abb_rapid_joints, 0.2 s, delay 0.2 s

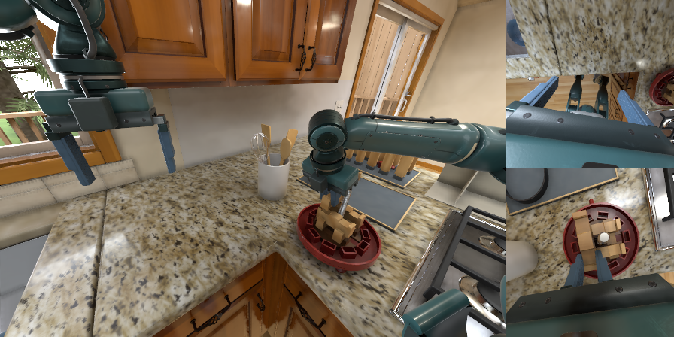R joints 120 63 -107 122 90 -107 128, 387 -331 154, 10 -37 -93, -96 -29 1, 21. L joints 136 24 -105 89 -49 97 -118, 408 85 301, 0 0 -100, 0 -100 0, 110. Torso joints 395. Base. Camera 116 -29 435, 83 -28 -48, -31 -95 0
T_ROB_R: MoveAbsJ [120.5,63.1,-106.6,122.1,89.9,-106.7,127.7], vmax, fine, tool0;
T_ROB_R: g_MoveTo 21.1;
T_ROB_L: MoveAbsJ [136.0,24.5,-104.6,89.4,-48.8,96.8,-118.0], vmax, fine, tool0;
T_ROB_L: g_MoveTo 110.0;
Set_torso [394.9];
Set_base [0.0,0.0,0.0];

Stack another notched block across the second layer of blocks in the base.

T_ROB_R: MoveAbsJ [119.4,64.0,-106.8,122.9,89.6,-105.4,128.1], vmax, fine, tool0;
T_ROB_R: g_MoveTo 11.1;
Set_base [0.0,0.1,0.0];
